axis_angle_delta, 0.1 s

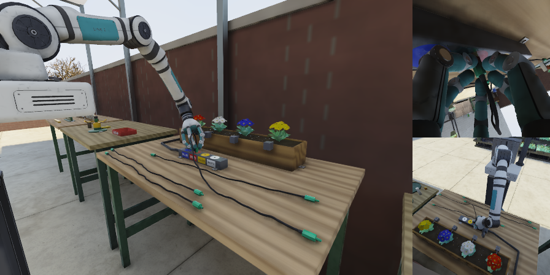R 615 38 866, -21 -60 -77, -26 -73 63, 22, tips 0 -22 145, 15 -5 145, 10 14 144, -11 14 144, -17 -5 146. Base. Camera 27 -643 1119, 68 70 -22, 72 -70 -3

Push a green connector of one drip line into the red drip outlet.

position: 0.1 0.2 0.1; rotation: -0.75 0.60 0.28 0.1; gripper: 5.5; thumb: 0.0 -1.4 0.3; index: 1.8 -0.6 0.1; middle: 1.0 1.4 0.3; ring: -1.0 1.3 0.3; little: -1.6 -0.5 0.1
base: 0.0 0.0 0.0
